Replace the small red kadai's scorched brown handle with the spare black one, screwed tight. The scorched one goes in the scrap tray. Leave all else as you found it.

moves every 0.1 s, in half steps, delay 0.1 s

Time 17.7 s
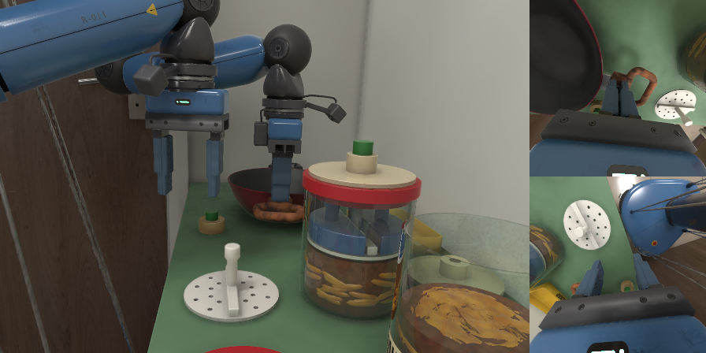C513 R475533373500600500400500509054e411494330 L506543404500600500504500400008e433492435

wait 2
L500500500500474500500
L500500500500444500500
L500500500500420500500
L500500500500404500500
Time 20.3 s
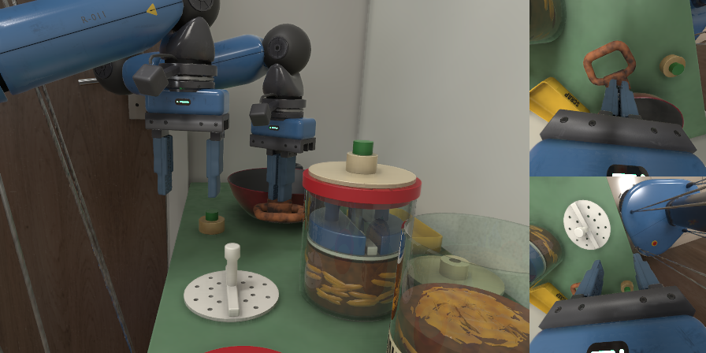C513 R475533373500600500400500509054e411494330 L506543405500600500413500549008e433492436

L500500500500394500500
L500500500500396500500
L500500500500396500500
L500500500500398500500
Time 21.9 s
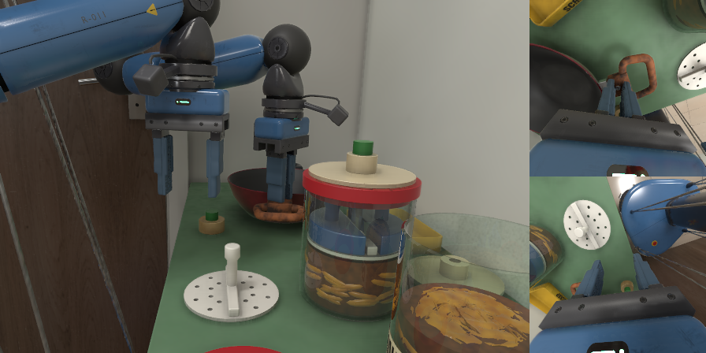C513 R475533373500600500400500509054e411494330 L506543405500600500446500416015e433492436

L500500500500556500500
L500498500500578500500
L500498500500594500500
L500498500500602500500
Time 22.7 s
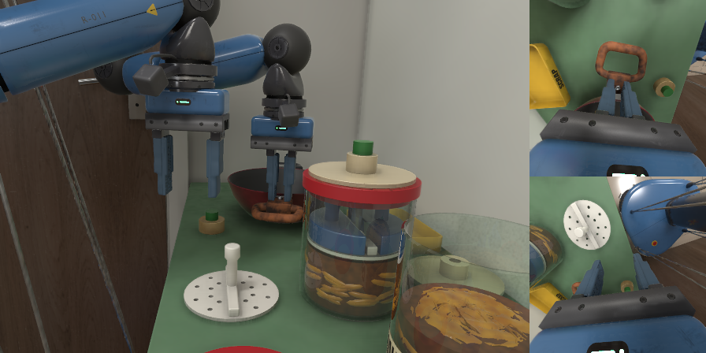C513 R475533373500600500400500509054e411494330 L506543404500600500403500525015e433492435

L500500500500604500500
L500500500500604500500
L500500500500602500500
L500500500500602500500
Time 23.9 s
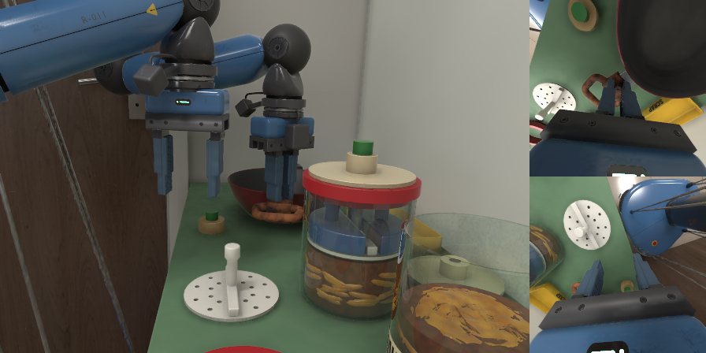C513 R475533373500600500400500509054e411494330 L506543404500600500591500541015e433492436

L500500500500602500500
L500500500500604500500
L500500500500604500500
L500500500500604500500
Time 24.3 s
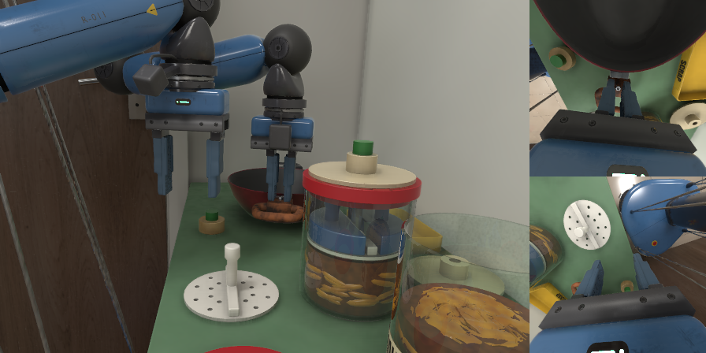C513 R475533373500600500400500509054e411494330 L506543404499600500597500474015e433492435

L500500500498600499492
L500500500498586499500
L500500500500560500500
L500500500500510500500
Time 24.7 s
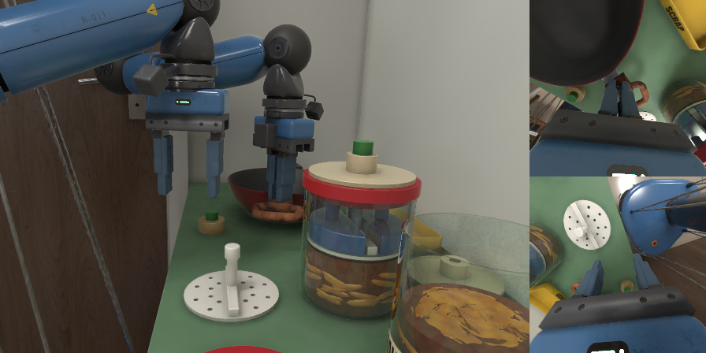C513 R475533373500600500400500509054e411494330 L506543404500600499558500419008e433492436

L500500500500460500500
L500500500500424500500
L500500500500404500500
L500500500502398501500
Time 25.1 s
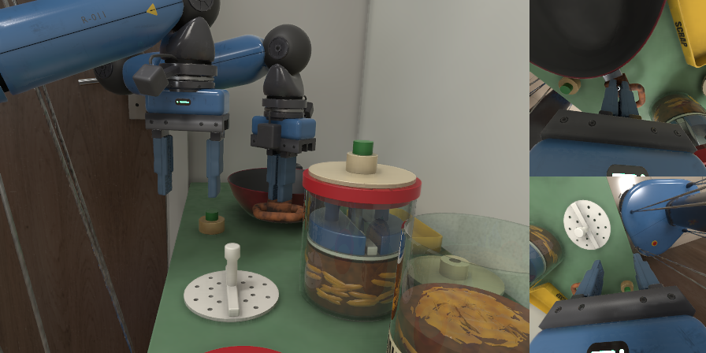C513 R475533373500600500400500509054e411494330 L506543404500600499588500452008e433492436

L500500500502398501500
L498500499500396500500
L498500499500396500500
L500500500500398500500
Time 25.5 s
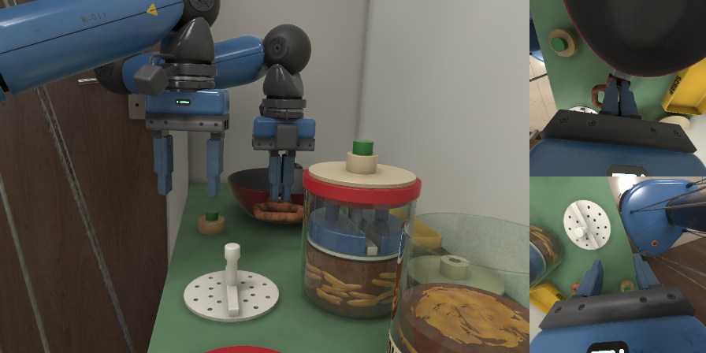C513 R475533373500600500400500509054e411494330 L506543404500600500598500519008e433492436

L500500500500398500500
L500500500500396500500
L500500500500396500500
L500500500500398500500
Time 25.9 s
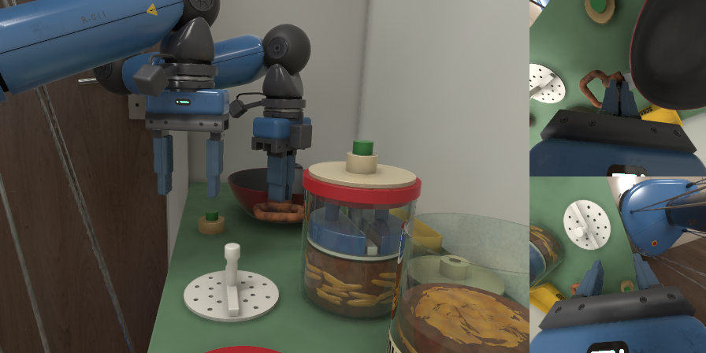C513 R475533373500600500400500509054e411494330 L506543404500600500547500588008e433492436

L500500500499398502500
L498500499499396502500
L498500499500396500500
L500500500500398500500
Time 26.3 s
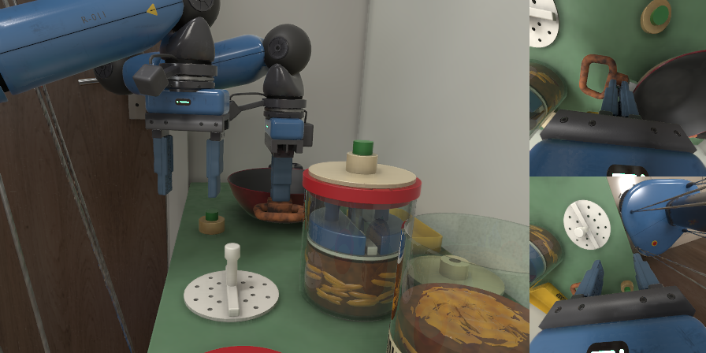C513 R475533373500600500400500509054e411494330 L506543404500600500481500598008e433492436

L500500500500398500500
L500500500500396500500
L500500500500396500500
L500500500500398500500
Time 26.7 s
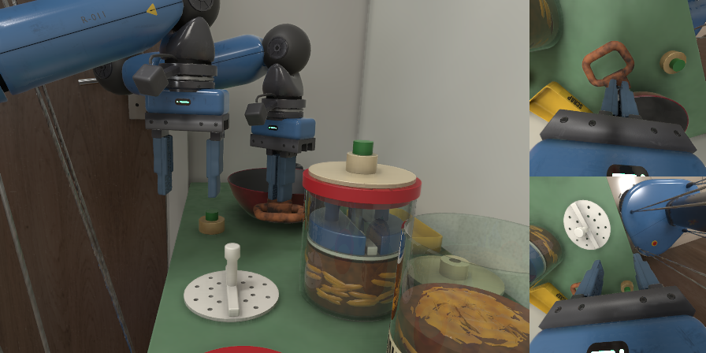C513 R475533373500600500400500509054e411494330 L506543404500600500417500556008e433492436

L500500500500396500500
L500500500500396500500
L500500500500396500500
L500500500500398500500
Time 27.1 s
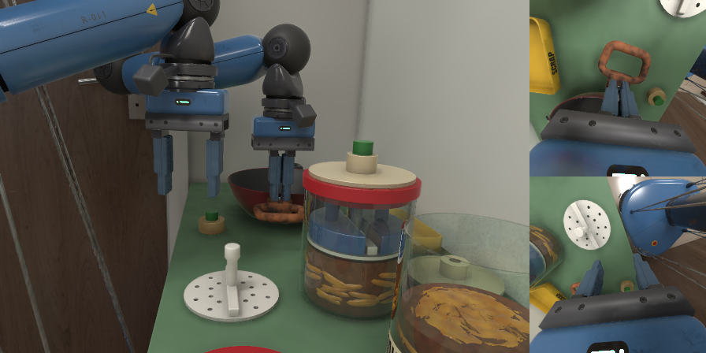C513 R475533373500600500400500509054e411494330 L506543404500600500402500480008e433492436

L500500500500400500500
L500500500500414500500
L500500500500434500506
L500500500500464500500
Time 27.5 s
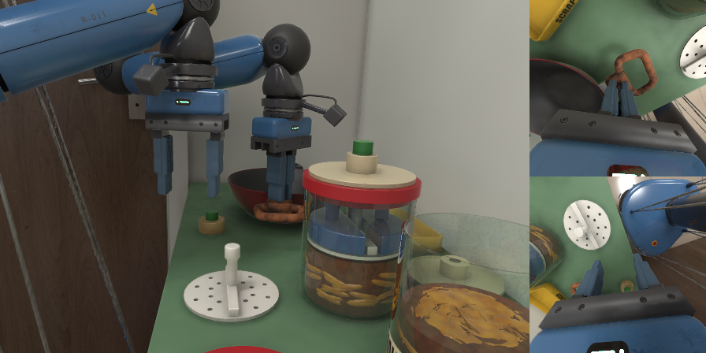C513 R475533373500600500400500509054e411494330 L506543404500600500441500419008e433492436

L500500500500488500500
hold
hold
hold
L500500500500526500500
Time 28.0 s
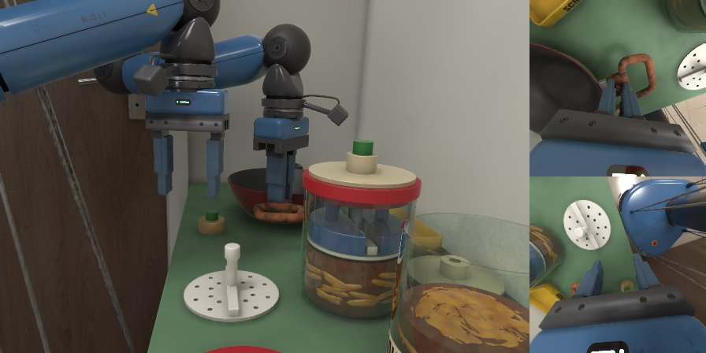C513 R475533373500600500400500509054e411494330 L506543404500600500446500416014e433492436

L500498500500556500500
L500498500500580500500
L500500500500594500500
L500500500500602500500
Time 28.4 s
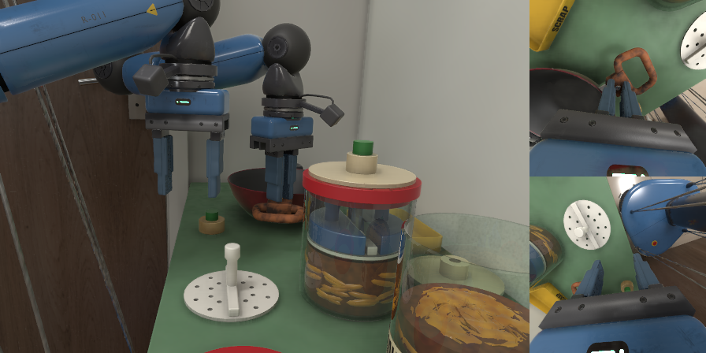C513 R475533373500600500400500509054e411494330 L506543404500600500414500449014e433492435

L500500500500604500500
L500500500500602500500
L500500500500602500500
L500498500500604500500
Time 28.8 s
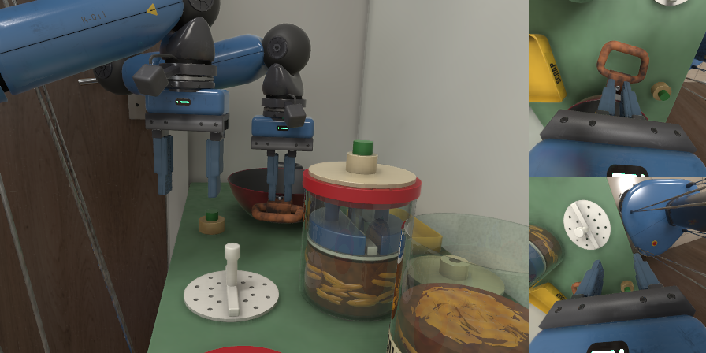C513 R475533373500600500400500509054e411494330 L506543404500600500401500515014e433492435

L500498500499604502500
L500500500499602502500
L500500500500602500500
L498500499500604500500
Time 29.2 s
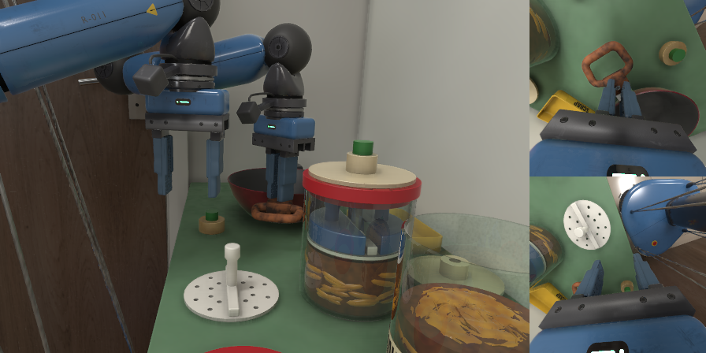C513 R475533373500600500400500509054e411494330 L506543404500600500441500581014e433492435

L498500499500604500500
L500500500500602500500
L500500500498602499500
L500500500498604499500
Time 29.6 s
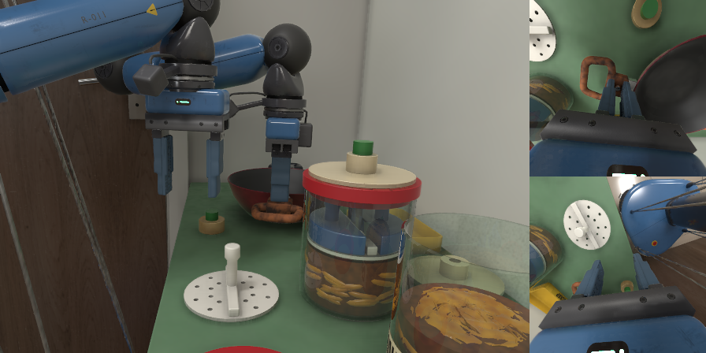C513 R475533373500600500400500509054e411494330 L506543404500600500516500599014e433492435

L500500500500604500500
L500498500500602500500
L500500500500602500500
L500500500501604498500
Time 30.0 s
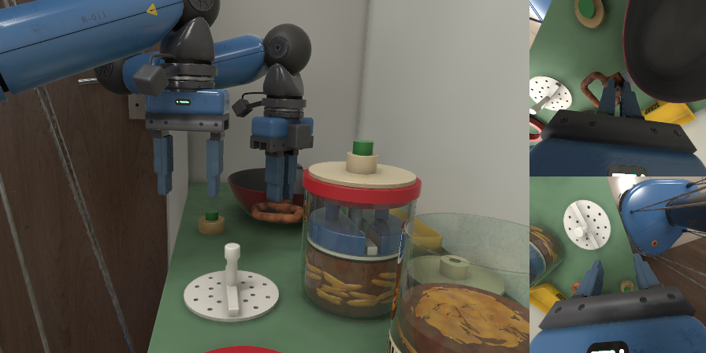C513 R475533373500600500400500509054e411494330 L506543404500600499581501558014e433492435

L500500500501604498500
L500500500500602500500
L500500500500602500500
L500500500500604500500
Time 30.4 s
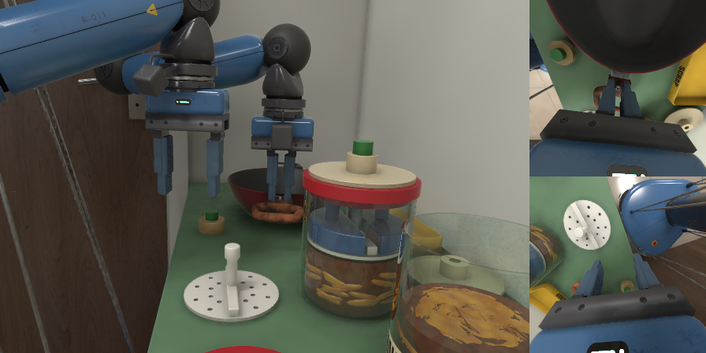C513 R475533373500600500400500509054e411494330 L506543404500600500597500474014e433492435

L499500502500600500493
L500500500500586500500
L500500500500562500500
L500500500500510500500
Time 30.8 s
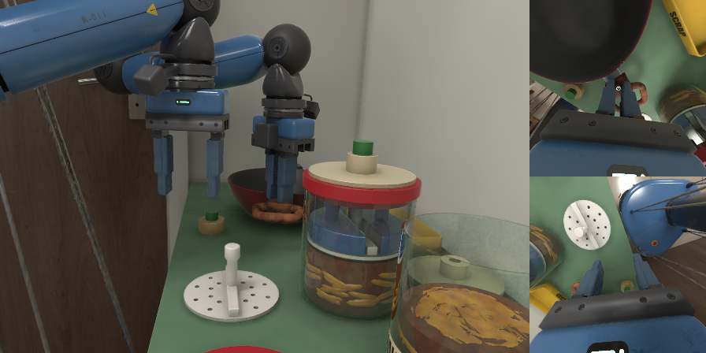C513 R475533373500600500400500509054e411494330 L506543404500600500558500419014e433492435

L500500500500460500500
L500500500500424500500
L500500500500404500497
L499500502500398500500
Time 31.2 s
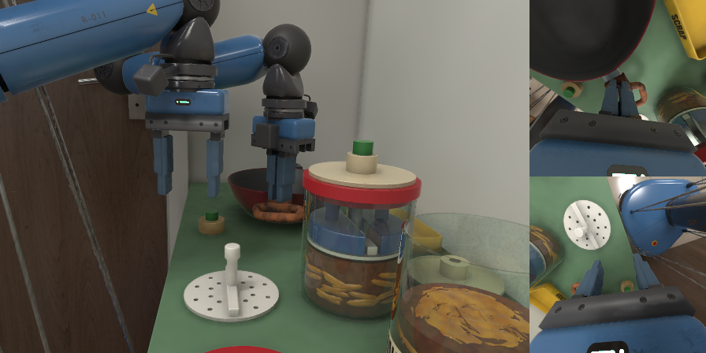C513 R475533373500600500400500509054e411494330 L506543404500600500583500444008e433492435

L499500502500398500500
L499500502500396500500
L500500500500396500500
L500500500500398500500
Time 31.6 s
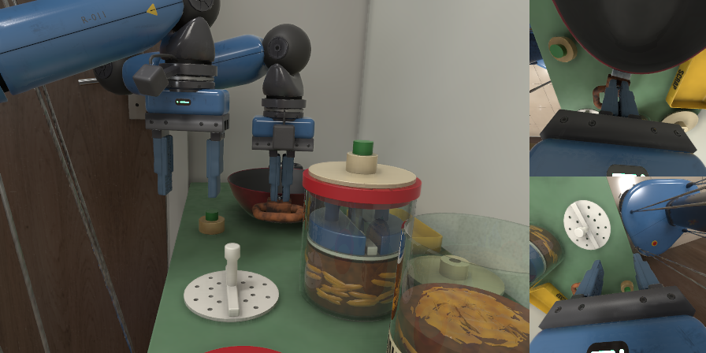C513 R475533373500600500400500509054e411494330 L506543404500600500600500509008e433492435

L500500500500398500500
L500500500500396500500
L500500500500396500500
L500500500500396500500
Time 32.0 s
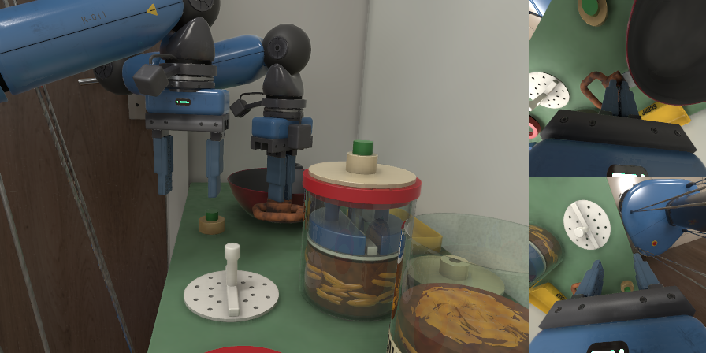C513 R475533373500600500400500509054e411494330 L506543404500600500556500583008e433492436

L498500499500398500500
L498500499500398500500
L498500499500398500500
L500500500500396500500
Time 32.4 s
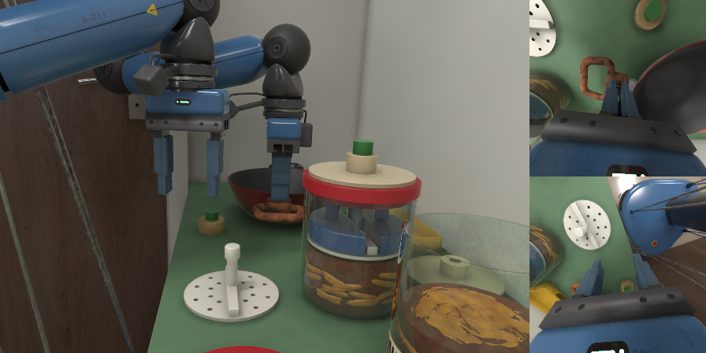C513 R475533373500600500400500509054e411494330 L506543404500600500481500598008e433492436

L500500500500396500500
L500500500500396500500
L500500500500398500500
L500500500500398500500
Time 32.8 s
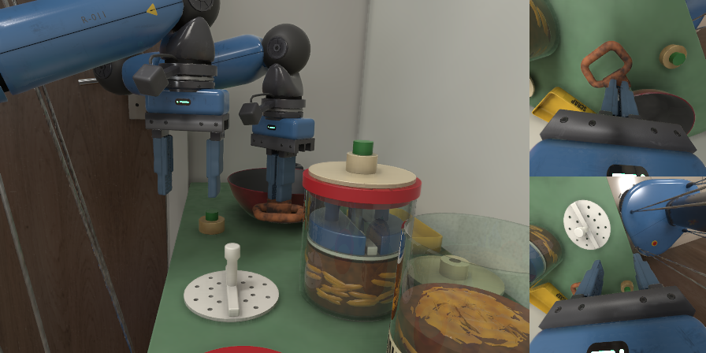C513 R475533373500600500400500509054e411494330 L506543405500600500423500563008e433492436

L501500498500396500500
L501500498500396500500
L500500500500398500500
L500500500500398500500
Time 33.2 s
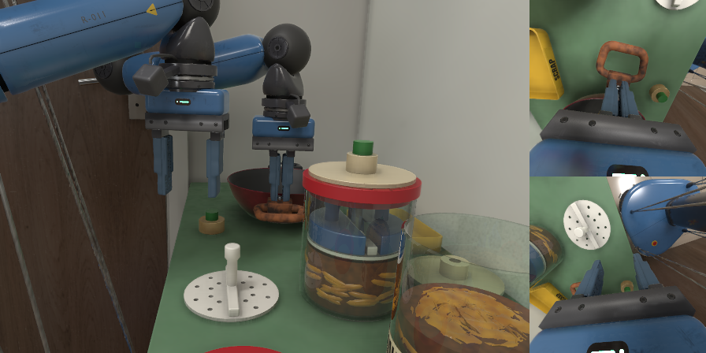C513 R475533373500600500400500509054e411494330 L506543404500600500400500490008e433492435

L500500500500400500500
L500500500500414500500
L500500500500434500507
L500500500500462500500
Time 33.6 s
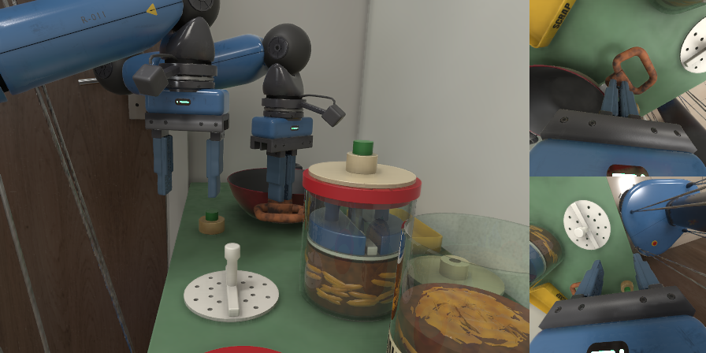C513 R475533373500600500400500509054e411494330 L506543404500600500437500423008e433492435

hold
hold
hold
hold
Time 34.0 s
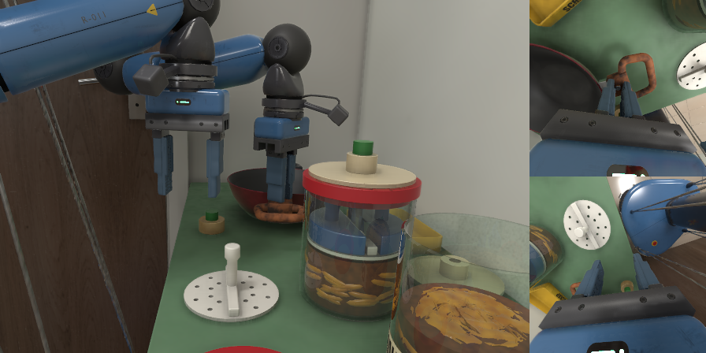C513 R475533373500600500400500509054e411494330 L506543404500600500446500416015e433492435

hold
L500498500500526500500
L500498500500556500500
L500500500500578500500
L500500500500594500500
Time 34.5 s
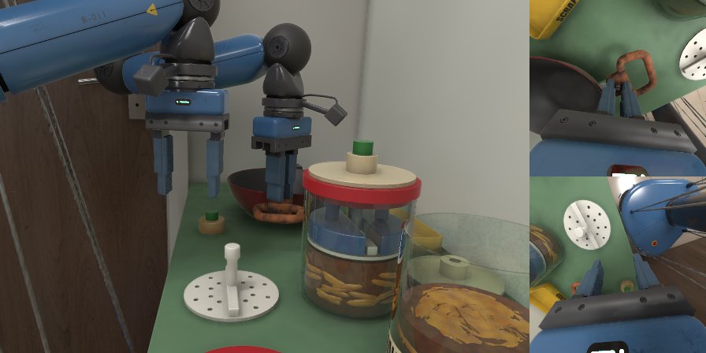C513 R475533373500600500400500509054e411494330 L506543404500600500429500429015e433492435

L500500500500602500500
L500498500500602500500
L500500500500602500500
L500500500500604500500
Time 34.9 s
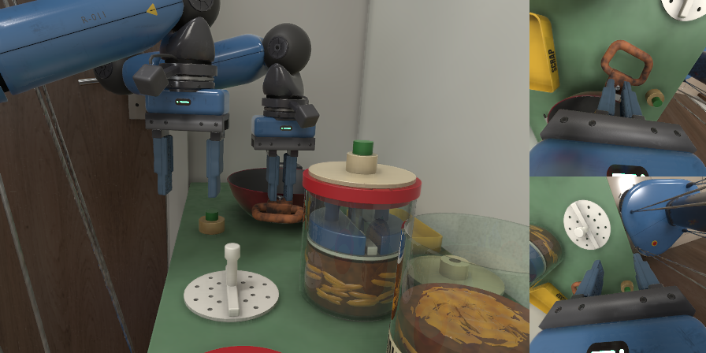C513 R475533373500600500400500509054e411494330 L506543404500600500400500496015e433492435

L498500499499602502500
L498500499499602502500
L500500500500602500500
L500500500498602499500
